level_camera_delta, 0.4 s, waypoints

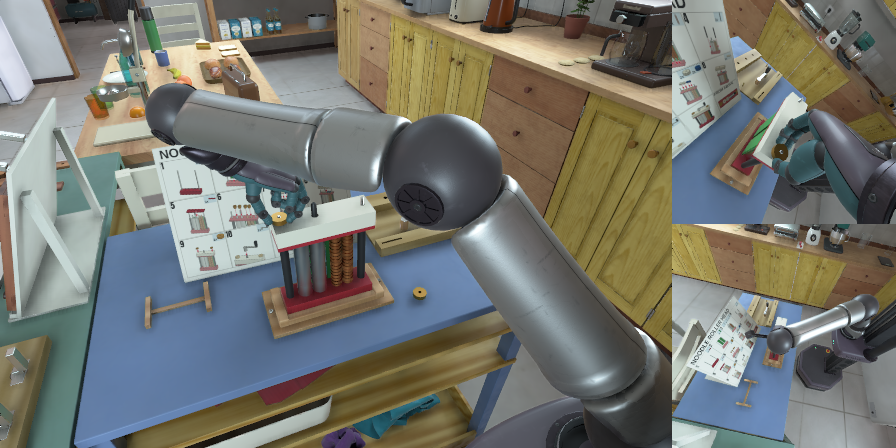R -109 402 546, 0 100 0, 92 0 39, 20, tips 15 28 124, 23 64 125, 6 63 124, -10 42 56, -22 42 51. Base. Camera 645, -2 61 79, 100 3 0

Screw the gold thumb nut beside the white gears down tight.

R501500501500448500505t500497500i500504500m500503500r500500500l500500500 B500500500
